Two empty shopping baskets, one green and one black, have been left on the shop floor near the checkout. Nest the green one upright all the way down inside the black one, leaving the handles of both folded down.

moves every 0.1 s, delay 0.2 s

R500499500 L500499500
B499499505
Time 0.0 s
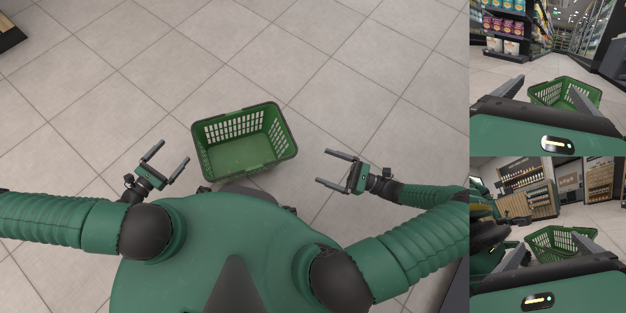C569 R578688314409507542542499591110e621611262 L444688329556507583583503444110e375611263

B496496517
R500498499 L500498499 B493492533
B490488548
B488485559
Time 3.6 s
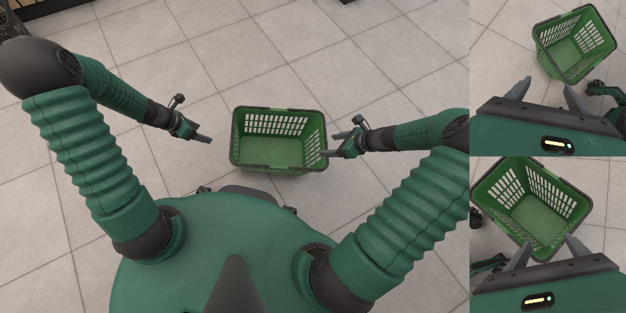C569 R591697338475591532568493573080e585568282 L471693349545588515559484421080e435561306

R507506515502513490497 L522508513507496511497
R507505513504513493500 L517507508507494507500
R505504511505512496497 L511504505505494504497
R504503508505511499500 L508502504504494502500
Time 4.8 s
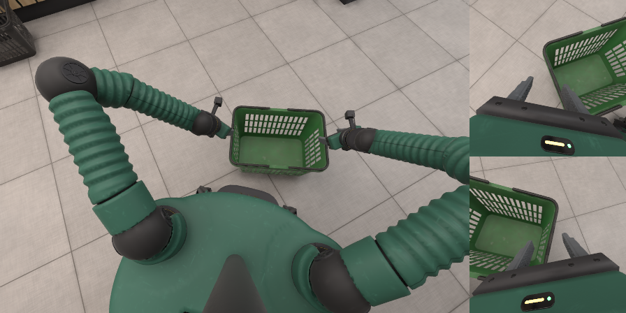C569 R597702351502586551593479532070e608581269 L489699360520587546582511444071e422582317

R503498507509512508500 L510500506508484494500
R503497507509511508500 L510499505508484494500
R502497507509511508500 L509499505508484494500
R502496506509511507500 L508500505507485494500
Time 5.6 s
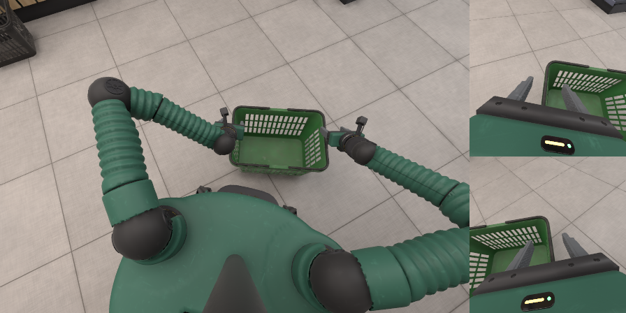C569 R600700357504572569600497497070e624608250 L496700365507572569599502487071e427606327

L500499500501499499500
hold
L500499500500500500500
hold
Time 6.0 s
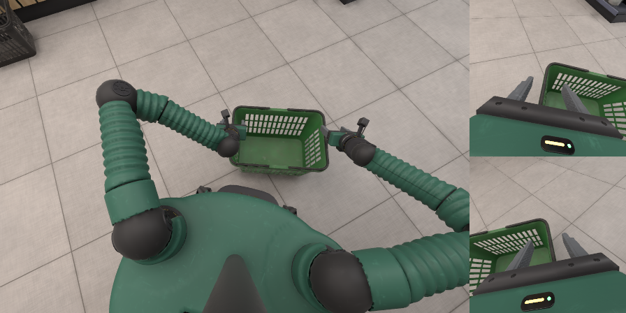C569 R600700358505571571600500493070e625612248 L497700365505570571600500493071e429609328

L500498500
R500498500
hold
L499498500
L498497500
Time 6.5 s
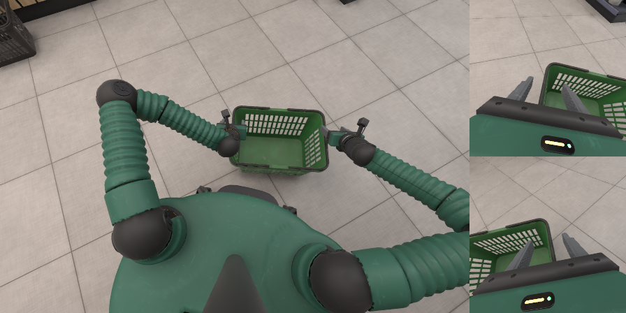C569 R600700358505571571600500493070e625612248 L497700365505571571600500493071e429609328

hold
hold
hold
R499511500 L500511500
R498524500501501500490 L499525500500500500490
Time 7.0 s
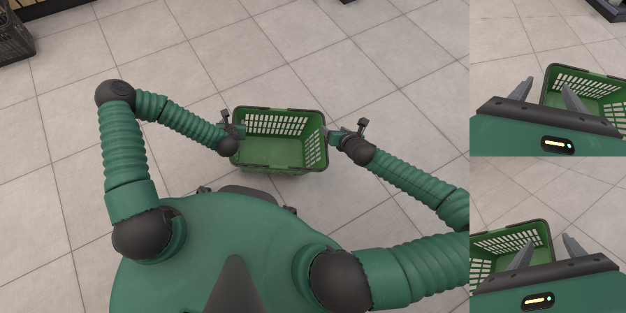C569 R600700358505571571600500493070e625612248 L497699365505571571600500493071e429609328

R498532500 L499533500
R498532499501500499480 L499534500501500500485
R499529499500500499500 L499530500
R499523499500500500470 L499524499500500500490
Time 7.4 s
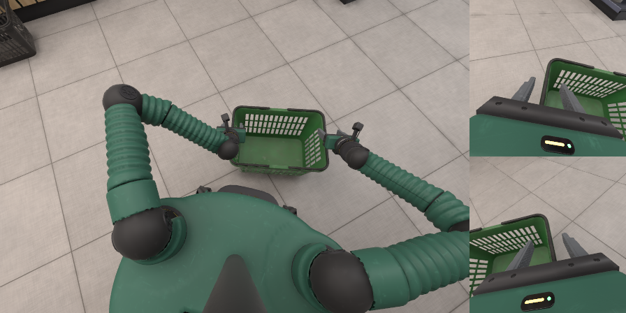C569 R599709358505570571600500492070e624621248 L497708365505571571600500493061e430615329

R499516499 L499516499
R499511500 L500511499
R500504500 L500505500
L500501500
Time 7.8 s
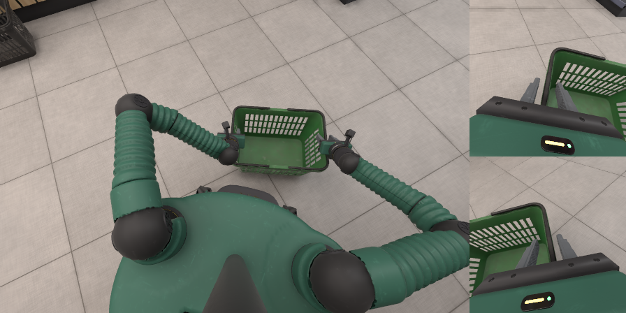C569 R599720357505570571600500493040e623631248 L496720365504570571600501493040e432624329

hold
R500498500500500500460 L500499499500500499460
hold
hold
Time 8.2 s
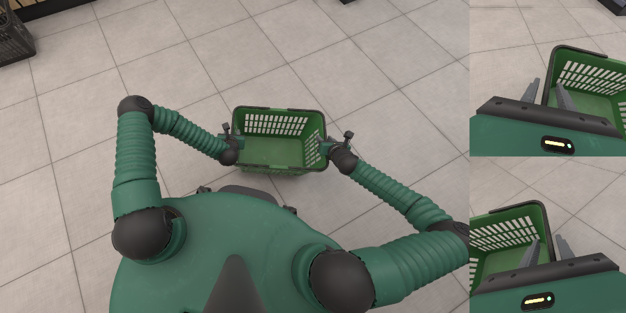C569 R599721358505570571600500493040e623632248 L496721365505570571600501493040e433625329

L500498500
hold
hold
hold
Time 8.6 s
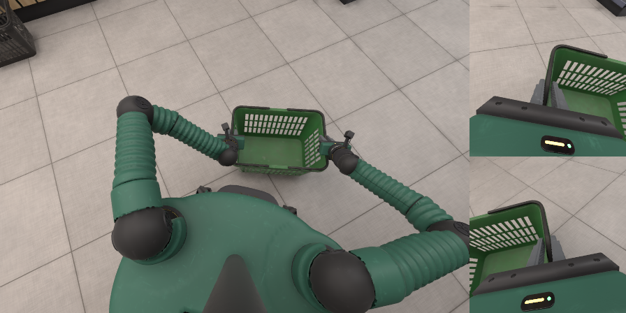C569 R599721358505570571600500493017e623632248 L496722365505570571600500493017e432625329

hold
R498489499 L500489500
R497478499500501499500 L499478501
R494465499 L496465502501501500500
R490458499501501499500 L493458503501502500500
R486453499501502499500 L489453505
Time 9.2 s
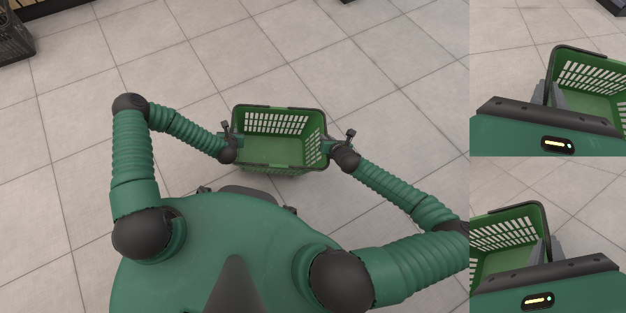C569 R598714357506571571600500492017e624626248 L495714365506571570600500492017e429619328

R482450499501502499500 L485451506501502501500
R478450498501502499500 L481451506501503501500
R475451498501502500500e497475506 L478451506502503501500
R472452498501502500500e495476509 L475453507502503501500
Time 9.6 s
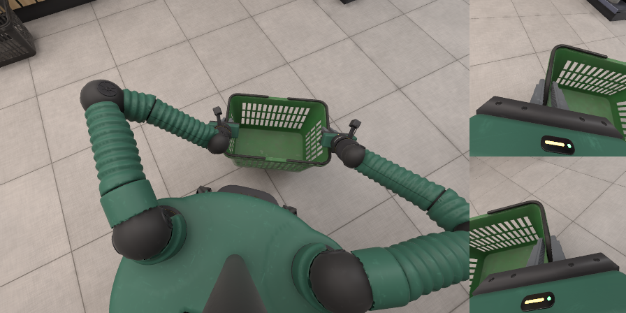C569 R592695356508571570599500488017e624613249 L489695367508571570599499489017e419601323

R471453497501503499500e494475512 L474454508502503501500
R470454497501503499500e493474513 L473455508502503501500
R469455496500503500500e490475516 L473455508502503501500
R469455496500503500500e488473516 L473455508501503501500
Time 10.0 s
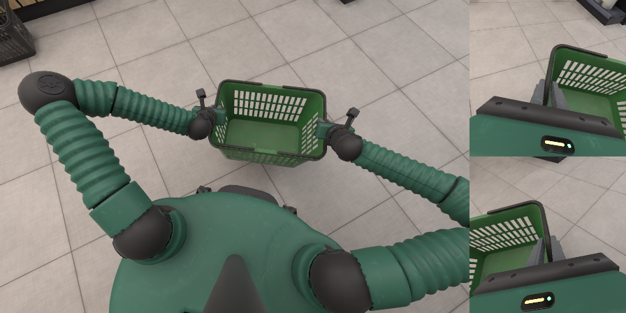C569 R582679355511570570599500484017e623605251 L480679370511571570599499485017e411587313

R470455496501503499500 L474454508501504501500
R473458496501503499500 L477458507502503501500
R478462496 L482462506502503501500
R486469497501502500500 L489469505
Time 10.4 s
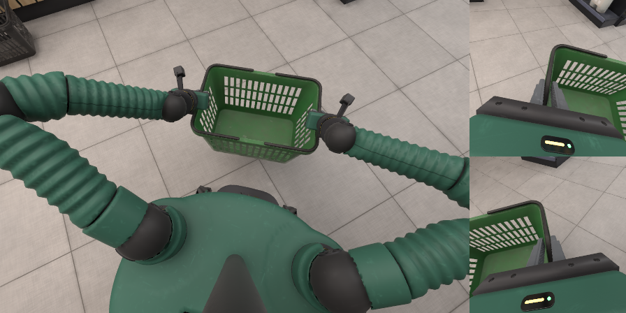C569 R569659353515571569598500479017e617591259 L468659374515571569598499479017e407564289

R491476498501502500500 L495475504502502501500
R496484499 L499485502
R498491499
L501497499501500501500
